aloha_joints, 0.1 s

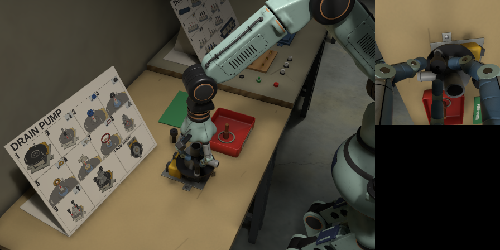R joints -44 32 92 -7 51 76, 370 375 129, -1 0 -100, 89 -46 0, 36, tips 0 -26 146, 22 13 146, -23 13 146. Torso joints 272. Base. Camera -73 1094 976, 42 -63 -65, -83 -56 1
[-0.775, 0.552, 1.611, -0.123, 0.887, 1.323, 0.25, 0.000, -0.026, 0.146, 0.022, 0.013, 0.146, -0.023, 0.013, 0.146, 0.272, 0.000, 0.000, 0.000]

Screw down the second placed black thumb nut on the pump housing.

[-0.774, 0.567, 1.623, -0.127, 0.856, 1.327, 0.25, 0.000, -0.026, 0.146, 0.022, 0.013, 0.146, -0.023, 0.013, 0.146, 0.272, 0.000, 0.000, 0.000]
